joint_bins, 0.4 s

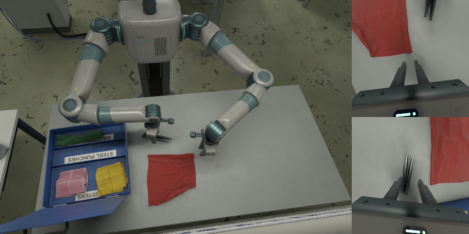R joints 83 21 -92 109 81 -88 16, 536 -26 938, 3 0 -100, 95 -30 3, 55. L joints 85 39 -89 94 88 -84 -38, 649 210 958, 0 -8 -100, -100 5 -1, 29. Torso joints 747. Base. Camera 980 -5 2045, -45 8 -89, 11 99 4

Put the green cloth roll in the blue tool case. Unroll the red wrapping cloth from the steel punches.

126 129 128 130 128 129 131 109 127 129 128 131 127 128 130 58 128 128 128 128
